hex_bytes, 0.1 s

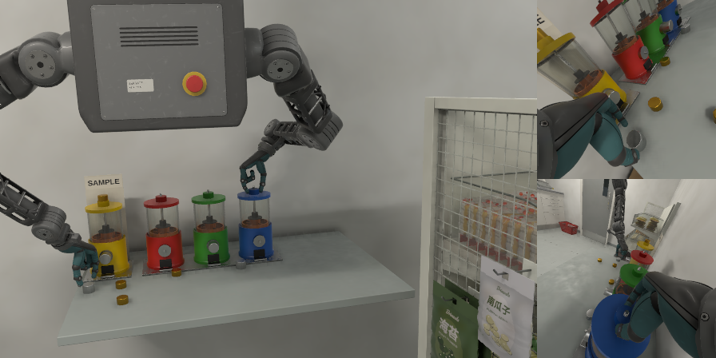R -62 336 1599, 5 97 -26, -98 0 -21, 18, tips 15 23 124, 15 68 125, 6 45 63, -10 43 56. L -552 530 1330, 0 100 0, -30 0 -96, 29, tips 16 -16 124, 15 -77 126, 6 -43 74, -10 -40 66. Base. Camera 572, -1 19 98, 100 3 0

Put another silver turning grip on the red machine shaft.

800800800800800800F6B80080080080080080080080080080080080080580184F800800800C98800800800800800800800800800800800800800800800
